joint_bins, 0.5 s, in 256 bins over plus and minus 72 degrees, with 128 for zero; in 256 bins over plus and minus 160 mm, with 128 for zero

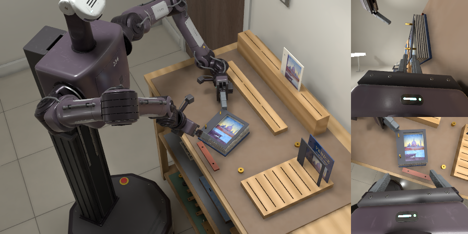R joints 123 6 -132 122 -18 -14 -56, 384 102 153, 25 51 -83, 94 -32 9, 110. L joints 27 78 -87 83 39 59 159, 417 322 70, 45 -88 -12, -4 11 -99, 12. Torso joints 765. Base. Camera 874 -925 1498, -32 59 -74, 90 42 -6

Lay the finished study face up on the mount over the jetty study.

128 128 128 128 128 128 128 255 142 153 131 141 90 130 98 29 128 128 128 128
